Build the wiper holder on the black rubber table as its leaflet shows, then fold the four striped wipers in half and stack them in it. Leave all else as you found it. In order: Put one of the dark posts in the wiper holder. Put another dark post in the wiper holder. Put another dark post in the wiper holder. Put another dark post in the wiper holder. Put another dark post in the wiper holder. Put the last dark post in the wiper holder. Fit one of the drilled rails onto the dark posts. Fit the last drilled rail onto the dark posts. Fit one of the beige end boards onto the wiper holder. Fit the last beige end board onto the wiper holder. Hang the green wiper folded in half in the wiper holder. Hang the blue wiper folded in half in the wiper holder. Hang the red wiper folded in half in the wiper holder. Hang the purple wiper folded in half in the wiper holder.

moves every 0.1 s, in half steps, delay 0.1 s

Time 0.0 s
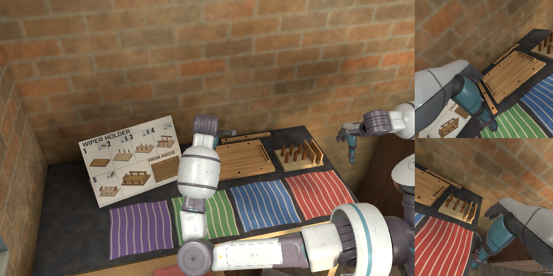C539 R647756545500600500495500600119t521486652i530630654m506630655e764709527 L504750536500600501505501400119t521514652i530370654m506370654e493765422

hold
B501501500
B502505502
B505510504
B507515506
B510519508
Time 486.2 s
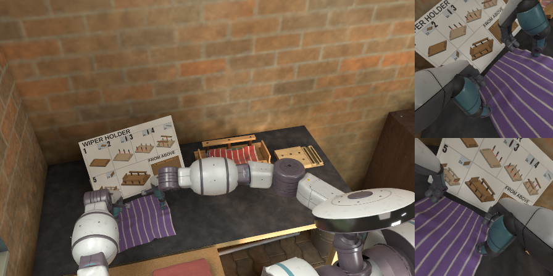C539 R450802513500600497464502593056t521520653i530597654m506597654e576745492 L407802494500600500509500400056t522480653i530404654m506404655e435740360

R512502445 L511502466
R510504457 L510506474
R508504467 L505504481
R507506475 L503506486
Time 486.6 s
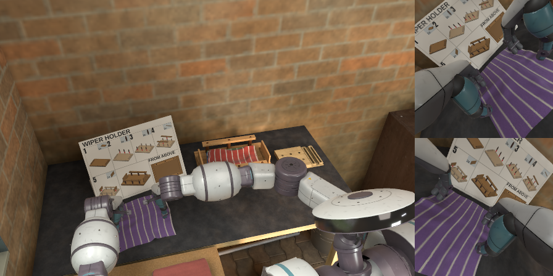C539 R452802503500600498464502593056t521520653i530597654m506597654e578745493 L409803487500600500509500400056t522480653i530404654m506404655e435740352

R503504486 L501504492
L501502496
hold
hold
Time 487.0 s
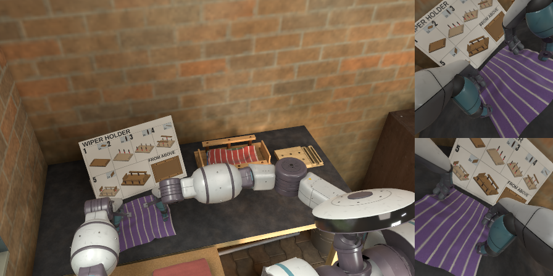C539 R453803500501600497464503593056t521520653i530597654m506597654e578746494 L409803486500600500509500400056t522480653i530404654m506404655e435740350

R500502500500498500500t500498500i500501500m500501500 L500500500500498500500t500501500i500499500m500499500
R501502503502496501500t500496500i500503500m500503500 L501500503500496500500t500504500i500496500m500497500
R500502506502492501500 L502500505502494501500
R501500509502490501500t500498500 L506500507502492501500t500503500
R500502511502488501500 L504502506502488501500m500499500
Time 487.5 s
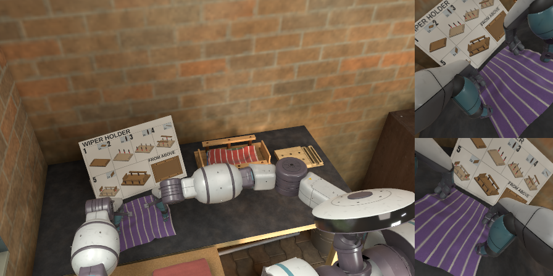C539 R453803501500600498461502592062t521517653i530599654m506599654e579746494 L410803486500600500512500401061t521483653i530401654m506401655e435740350

R500504511504488501500 L506502507502488501500
R500508511502492501500 L504506506502490501500
R502510507502494501500 L502508505
R500512504 L501510503500498500500
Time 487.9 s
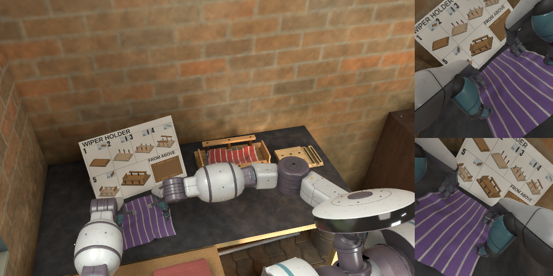C539 R453804503500600500455500589063t521516653i530600654m506599654e581747496 L411804487500600501519501402063t521484653i530400654m506400655e435740350

R499512502500498500500 L500508500
R499508502 L500508500500498500500
R500506500e500494500 L500506500
Re500494500
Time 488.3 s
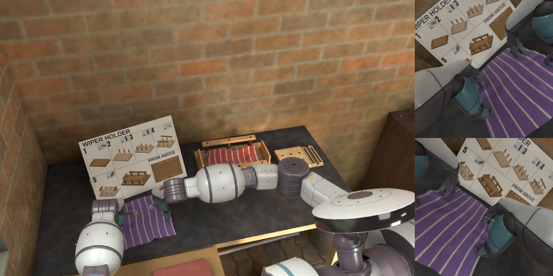C539 R453806504500600500453500588063t521516653i530600654m506599654e581748496 L411805488499600501520502402063t521484653i530400654m506400655e435741350

hold
hold
hold
L500502500
R500504500 L500504500
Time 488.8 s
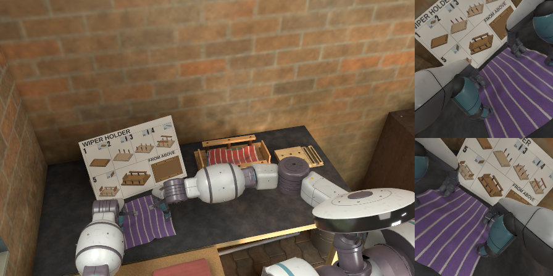C539 R453806504500600500453500588063t521516653i530600654m506599654e581747496 L411806488500600501521502402063t521484653i530400654m506400655e435740350

R500506500 L500506500
R500508500 L500508500
R499508502 L500508500
R500508500 L500508500
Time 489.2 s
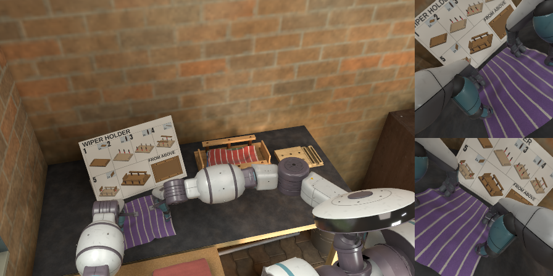C539 R453807504500600500453500588063t521516653i530600654m506599654e581748496 L411807488499600502521502402063t521484653i530400654m506401654e435741350

R500508500
hold
Rm500500501
L497510501
hold
Lm500499500
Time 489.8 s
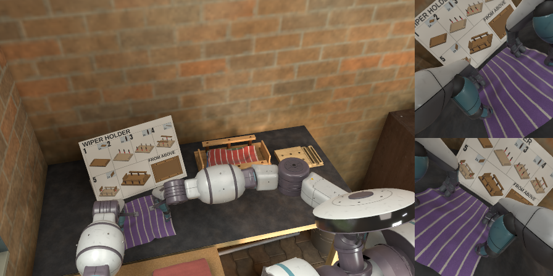C539 R453807504500600500453500588063t521516653i530600654m506599654e581748496 L411807488499600501521501402063t521484653i530400654m506401654e435741351

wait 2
Rt500504500i500497500m500497500 Lt500496500i500503500m500503500
Rt500505500i500495500m500495500 Lt500495500i500505500m500505500
L500508500
Rt500505500i500496500m500499500 Li500505500m500505500
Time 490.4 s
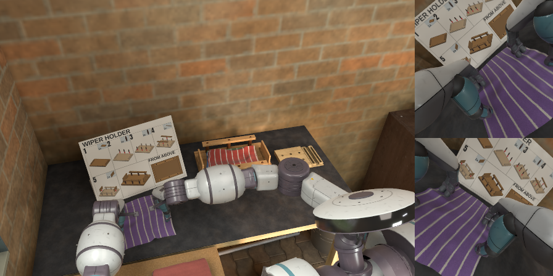C539 R453807504500600500453500588060t521517653i530596654m506599655e581748496 L411807488499600501521501402060t521484653i530403654m506403654e435741351

Rt500505500i500496500 L497508501t500495500i500505500m500505500
Ri500496500 Lm500505500
Ri500496500 Li500505500m500505500
Rt500505500i500496500 Lt500494500i500504500m500505500
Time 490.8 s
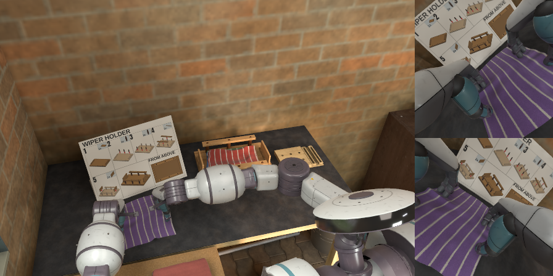C539 R453807503500600500453500588056t521519653i530592654m506599654e581748496 L411807488500600501521501402055t521483653i530408654m506408654e435741351

Ri500496500 L497510501i500504500m500505500
Rt500501500i500496500m500499500 Li500505500m500505500
Ri500496500 Lt500498500m500505500
Ri500496500m500499500 Li500505500m500505500
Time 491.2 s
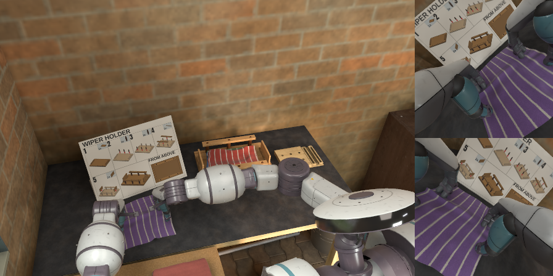C539 R453807503500600500453500588054t521519653i530587654m506600654e581748496 L411807488500600501521501402050t521482653i530412655m506413655e435741351

Ri500496500 L497508501i500505500m500505500
R499510502i500496500 Li500505500m500506500
Ri500496500 Li500505500m500506500
R499508502i500496500 L498510499i500505500m500506500
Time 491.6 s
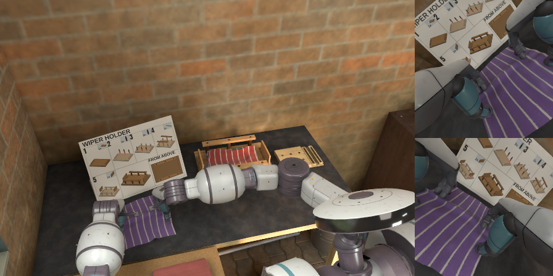C539 R453807504500600500453500588052t521518653i530583654m506599654e581748496 L411807488499600501521501402046t521483654i530417655m506417655e435741351

Ri500495500 Li500505500m500506499
Ri500495500m500501500 Li500505500m500502499
Rt500503499i500499499m500500501 L498510499i500505500
Rt501512499i500493498m500497500 Li500506500
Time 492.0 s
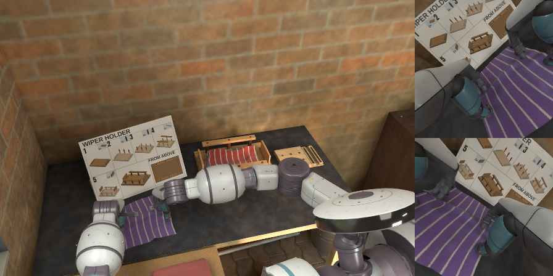C539 R453807504500600500453500588052t521518653i530581655m506599654e581748496 L411807488499600501521502402041t521483653i530422655m506421655e435741350

Rt501520497i500488496m500493499 Li500506500
Rt502525495i499485495m500491498 L498510499498500499500i500507499
Rt502521495i499488496m500490498 Li500508499
Rt501514497i500492498m500491499 Li500509499
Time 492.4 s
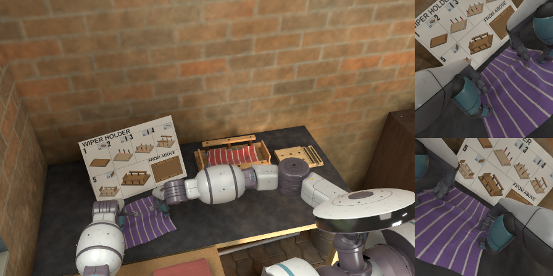C539 R453808504500600500453499588022t522539650i529568651m506594653e581748496 L411807488500600502521502402038t521482653i530425656m506421654e435741351

R499506497i500495500m500492500 Li500509499
R499508497t500505500i500495500m500493500 L500510496i500510499
Rt500507499i500493499m500492500 Li500510498
Rt500509498i500492498m501491499 Lt500494500i500508498
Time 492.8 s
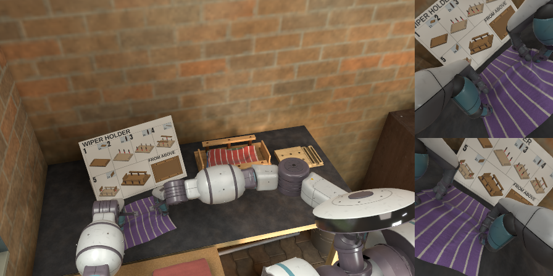C539 R453808504500600501453499588012t523545650i529564651m506589653e581748496 L411807488500600502521502402035t521481653i530430657m506421654e435741351

Rt500510497i500491497m501491498 Lt501485498i500511496m500504499
Rt500511497i499490497m500491499 L501508498t502476496i499514494m500507498
Rt501511496i499489496m500494499 Lt502471494i499515493m500509497
Rt501512496i499488496m500496500 Lt502477495i499512495m500507498
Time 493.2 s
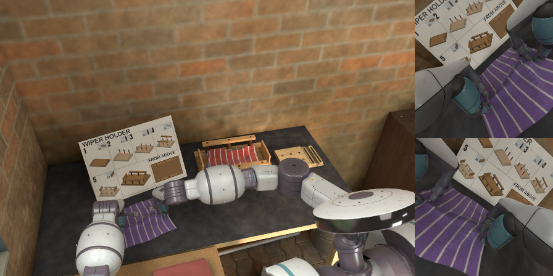C539 R453808504500600500453499588006t522545650i529564652m506580652e581748496 L411807487500600501521501402013t522467652i529443652m506425653e435741351

Rt501513496i500487496m500496500 Lt501485497i500510497m500506499
Rt501514496 Lt501485496i500511496
Rt502515495i500486495m500497499 Lt501485496m500505499
Rt502517495i499485495m500497500 Lt501486496m500505499
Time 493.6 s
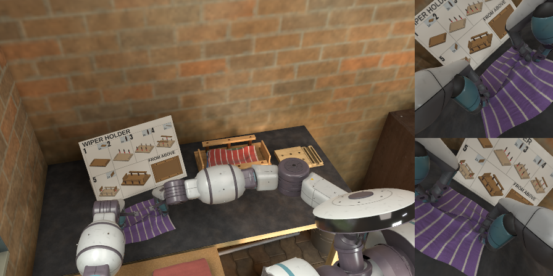C539 R453808504500600500453500588005t522544651i530563653m506576652e581748496 L411807488500600501521501402000t522457650i531445652m506432652e435741351

Lt502486496m500505499
Rt502519494m500497500 Lt502486496m500504500
R502510501501500498500t503521493i501484493m500497499 Lt503486496m500504500
Rt503521493m500497499 Lt503486496
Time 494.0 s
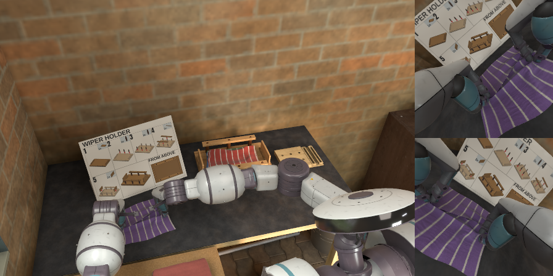C539 R452808504499600500453500588004t521543652i528561654m506573652e581748496 L411807488500600501521501402000t520456650i531445652m506436652e435741351

Lt503485496m500503499
Rt502520493i494487494 Lm500503499
Ri493489495m500499500
Ri493488495 Lt503485495m501503499
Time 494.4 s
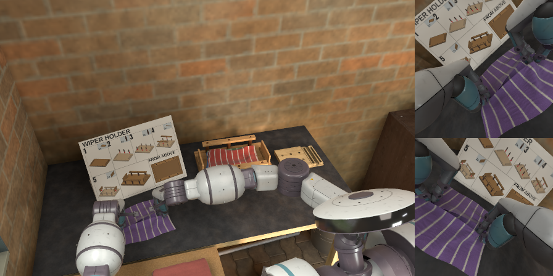C539 R453808503500600500453500588000t520546652i534559653m506571652e581748496 L411807488500600501521501402000t520455651i531445652m506438652e435741351

Rt504519494i496486494
Rm500499500 Lm501503499
Rt505521493m500498500
hold
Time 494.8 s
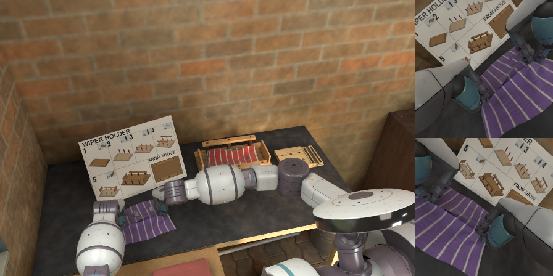C539 R453808503500600500453500588000t520546652i535558654m506571652e581748496 L411807488500600501521501402000t520455651i531445652m507438652e435741351

Ri493489494m500497499
Ri493489495
Rt505519493i494488494
Ri498484493
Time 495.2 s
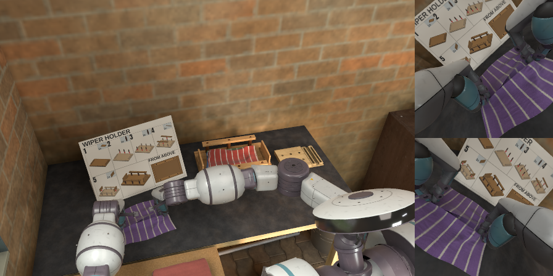C539 R452808503499600500453500588000t516548651i530561654m506571652e581748496 L411807488500600501521501402000t520455651i531445652m507438652e435741351

Rt507519494
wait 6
R502508505 L497502501
R502506505
R501502503 L497498501
R499500502 L500496500
R499496502 L500492500
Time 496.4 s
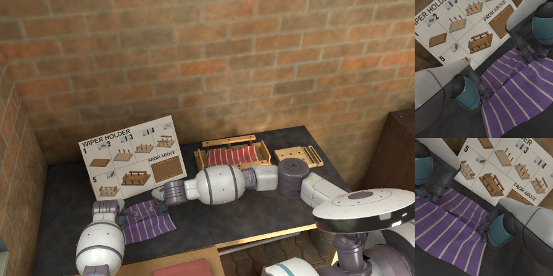C539 R452807503500600500453500588000t516548651i530561654m506571652e581748496 L411807488500600501521501402000t520455651i531445652m507438652e435741351

R500492500 L500492500
R500488500 L500488500
R501486498 L500486500t504485495
R500486500 L500486500
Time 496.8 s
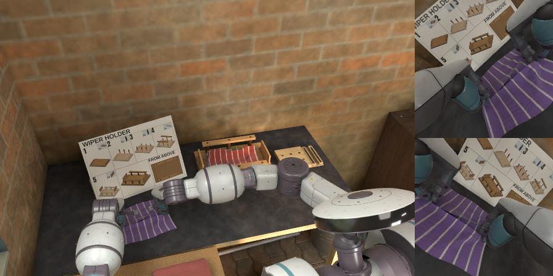C539 R452806503500600500453500588000t516548651i530561655m506571653e581748496 L411805488500600501521501402000t520455651i531445652m507438652e435741351

R500486500 L500486500
R500486500 L500488500
R500486500 L500488500
L500492500
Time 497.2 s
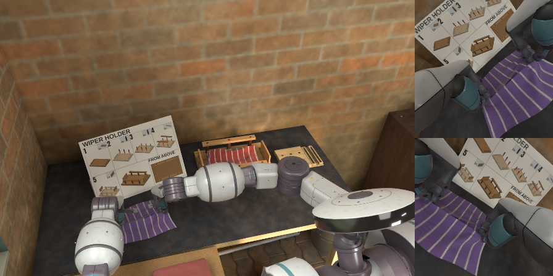C539 R452803503500600500453500588000t516548651i530561655m506571653e581746496 L411802488500600501521501402000t520455651i531445652m507438652e435740350

hold
R500500500
hold
hold
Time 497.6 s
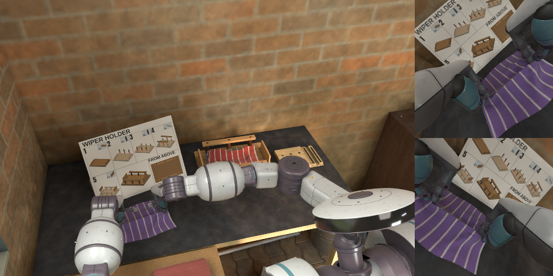C539 R452802503500600500453500588000t516548651i530561655m506571653e581746496 L411801488500600501521501402000t520455651i531445652m507438652e435740350

hold
Rt507516494i499486494m501497499 Lt503487496i498508496m500501499
Rt506507498i499497498m501500500 Lt503494499i499498500m499495501
Rt506496501i499509500m500504501 Lt502503502i500486502m499488502
Rt505491502i499515500m500504501 Lt501507502i501482502m499487502
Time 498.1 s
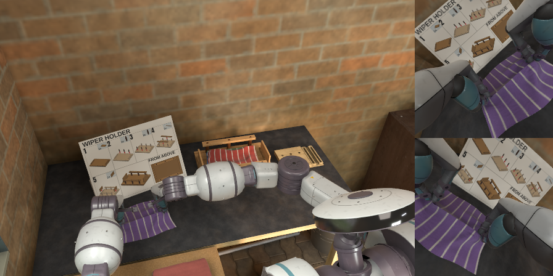C539 R452802503500600500453500588000t516549651i531561655m506572653e581746496 L411801488500600501521501402000t520454651i531443653m506437653e435740350

Rt506489503i500516500m500503501 Li499485501
Rm500502501
Rt501497500i500503500 Li499496500
Rt499500500i500499500
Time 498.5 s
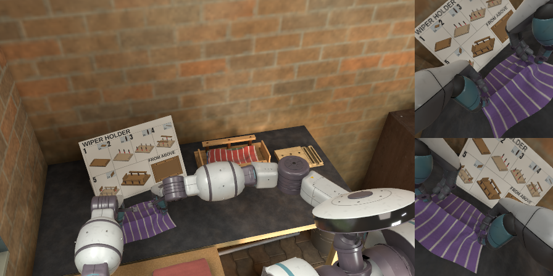C539 R452802503500600500453500588018t522539654i530578654m506576654e581746496 L411801488500600501521501402015t521460653i530425655m505424655e435740350

Rt499501500
hold
Ri500499500
R500498500
R500492500 L500496500
R500488500 L500492500
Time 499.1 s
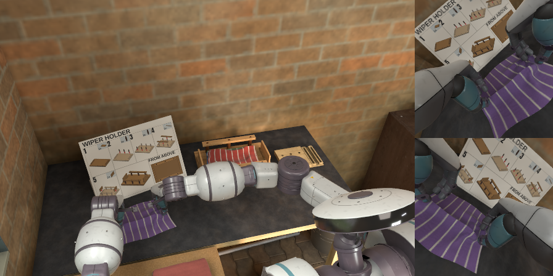C539 R452802503500600500453500588016t521540654i530576654m506577655e581746496 L411801488500600501521501402016t521460653i530424655m505424655e435740350

R500488500 L500492500
hold
hold
hold
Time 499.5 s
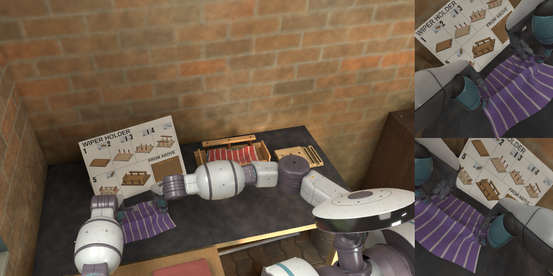C539 R452800503500600500453500588016t521540654i530576654m506577655e581745496 L411800488500600501521501402016t521460653i530424655m505424655e435740350

R501496498 L499496497
R504492495 L501492492
R507490488e505490504 L503490486
R509494482e507490505 L507494481
R511498476498500499500 L510498474
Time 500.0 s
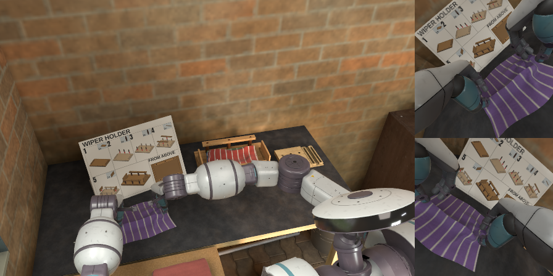C539 R453799502500600500453500588016t521540654i530576654m506577655e581743497 L411799486500600501521501402016t521460653i530424655m505424655e436739348

R514504473498502499500 L510504467
R515506471 L511506464500502500500
R515508471 L513508466
R514512475498502499500 L510512467499502497500
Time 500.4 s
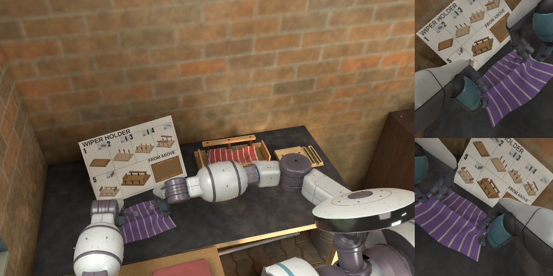C539 R455799497500600500454500589016t521540654i530576654m506577655e583744497 L413799481499600501520501402016t521460653i530424655m505424655e436739343

R512518479 L508518473
R507524486 L507522481
R504526491e500508500 L504524489
R500522494 L502520494
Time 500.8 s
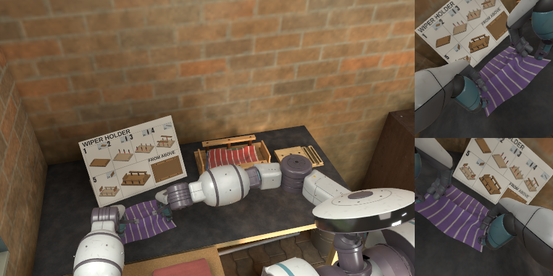C539 R458802493500600499454501589016t521540654i530576654m506577655e584746498 L415802475500600501520501402016t521460653i530424655m505424655e437739337

R500516496 L501514496
L501506498
hold
L500500500
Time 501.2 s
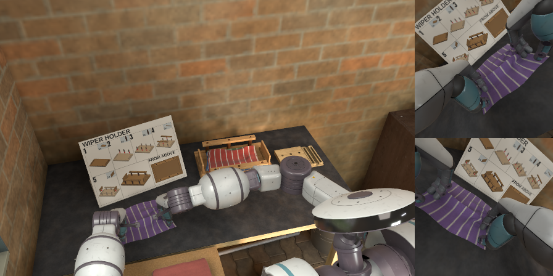C539 R458806492500600499454501589016t521540654i530576654m506577655e583748498 L415805474500600501519500402016t521460653i530424655m505424655e438739337

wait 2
R500502500 L500502500
R500504500 L500504500
R500506500 L500506500
R500506500 L500506500
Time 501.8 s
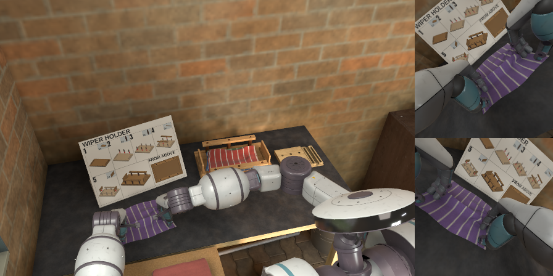C539 R458806492500600499454501589016t521540654i530576654m506577655e583748498 L415806474500600501519500402016t521460653i530424655m505424655e438739337

R500508500 L500506500
R500508500 L500506500
R500506500 L500506500
R500506500 L500508500
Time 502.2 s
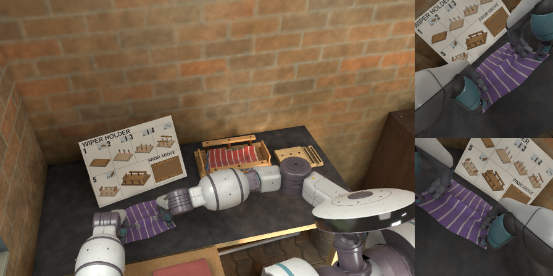C539 R458807492500600499454501589016t521540654i530576654m506577655e583749498 L415807474500600501520501402016t521460653i530424655m505424654e438740337

hold
Rm500499500 Lt501500501
hold
Lm501499500
Rt500500499
hold
R500506500
hold
R501506498498500499500t500500501i500500501 L500508500498500499500
R502506494 L501508498t501501500
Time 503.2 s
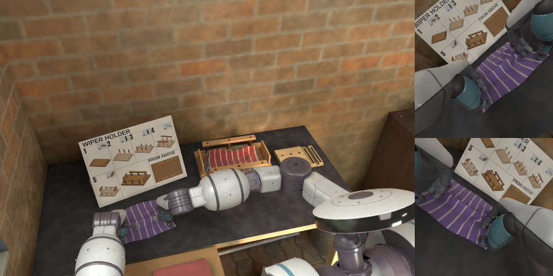C539 R458807492500600499454500589016t521540653i530576654m506576655e583749498 L415807474500600500520500402016t521460653i530424655m506423654e438740337

R504506491 L500508494498500499500m499500500
R502508488 L502506488
R504508484i500498499 L504508484i500501500
R504508478i500496499 L505508481
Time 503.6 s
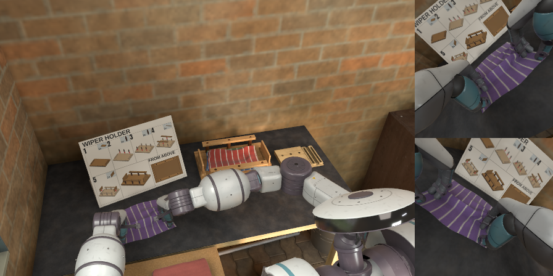C539 R459807491500600499455500589017t521540654i530579656m506576655e584749498 L416807473500600500520500402017t522460653i530422655m506423654e438739336

R505508474i500494498 L504508478i500504499
R505506474i500492498 L504508478
R505506474i500491497 L502508477i499506499
R505506476 L504508478i499505499
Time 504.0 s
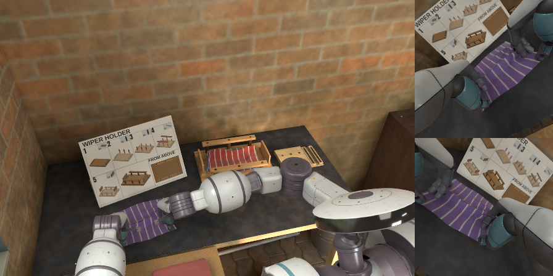C539 R460807487500600499455500589017t521540654i530579655m506576655e584750498 L416807470500600500520500402018t522460653i530421655m505423654e439739333

R505504476m500501500 L505508476i499505499
R505504476t500498500i500501501 L504508478i500505498
R505506476i500503501m500499500 L502508477
R505506476t500498500i500503501 L502508477i501505498
